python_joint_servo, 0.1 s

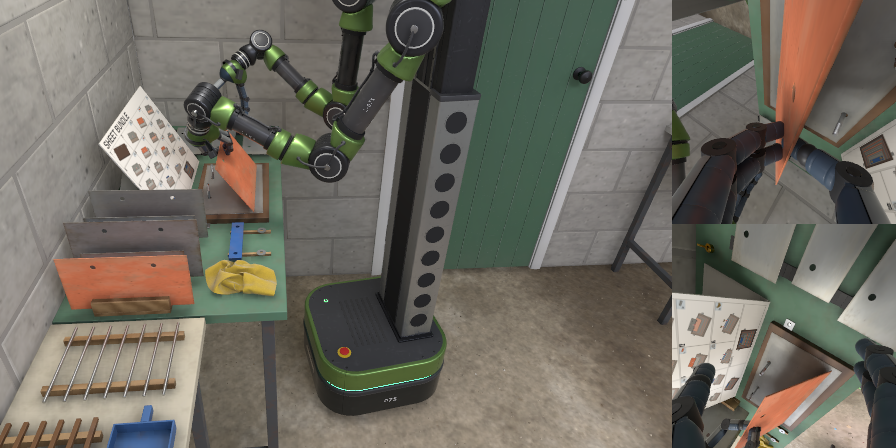R joints 36 -2 130 52 -88 141, 467 -333 985, 31 24 -92, -87 -33 -37, 126, tips 0 -75 145, 12 74 146, -12 74 147. L joints -23 21 95 21 -92 -137, 494 -100 948, -46 -54 -70, 87 -10 -49, 0, tips 0 7 144, 12 -6 146, -12 -6 145. Torso joints 622. Base. Camera 536 1246 1583, -24 -80 -56, -97 25 5
right.servo_j([0.637, -0.043, 2.266, 0.912, -1.534, 2.470])
right.gripper.move(0.126)
right.move_thumb(0.000, -0.075, 0.145)
right.move_index(0.012, 0.074, 0.146)
right.move_middle(-0.012, 0.074, 0.147)
left.servo_j([-0.402, 0.361, 1.660, 0.368, -1.606, -2.397])
left.gripper.move(0.000)
left.move_thumb(0.000, 0.007, 0.144)
left.move_index(0.012, -0.006, 0.146)
left.move_middle(-0.012, -0.006, 0.145)
torso.move(0.622)
base.move(0.000, 0.000, 0.000)

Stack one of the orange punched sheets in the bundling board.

right.servo_j([0.638, -0.043, 2.267, 0.913, -1.536, 2.470])
right.move_thumb(0.000, -0.076, 0.145)
right.move_index(0.012, 0.074, 0.147)
right.move_middle(-0.012, 0.075, 0.146)
left.servo_j([-0.402, 0.484, 1.386, 0.310, -1.605, -2.332])
left.move_thumb(0.000, -0.024, 0.124)
left.move_index(0.012, 0.020, 0.130)
left.move_middle(-0.012, 0.020, 0.130)
